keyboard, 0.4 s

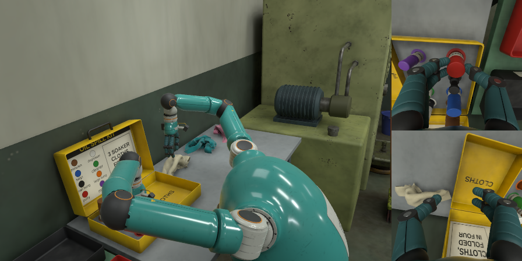R -136 596 1274, 1 100 0, -29 0 -96, 59, tips 0 -38 146, 12 38 147, -12 37 147. L -247 698 918, 0 100 -2, -53 -1 -85, 25, tips 0 22 145, 12 -20 146, -12 -21 146. Base. Camera 1643, -2 37 93, 100 6 0

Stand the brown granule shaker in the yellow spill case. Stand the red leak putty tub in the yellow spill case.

L> f6 x15
